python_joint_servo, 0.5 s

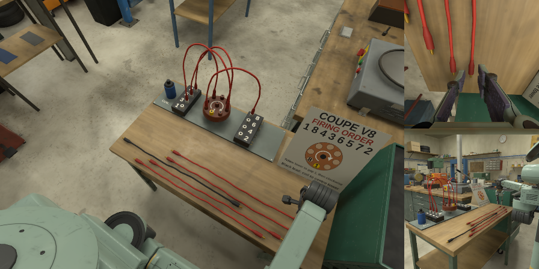R joints 93 104 -82 85 -88 97 -101, 596 -468 59, 2 -21 -98, 100 7 0, 27. Torso joints 519. Base. Camera 320 -214 851, 42 27 -86, 53 -85 -1
arm.servo_j([1.623, 1.824, -1.425, 1.492, -1.542, 1.692, -1.764])
arm.gripper.move(0.027)
torso.move(0.519)
base.move(0.000, 0.000, 0.000)

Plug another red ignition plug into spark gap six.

arm.servo_j([1.626, 1.781, -1.471, 1.524, -1.574, 1.656, -1.677])
arm.gripper.move(0.000)
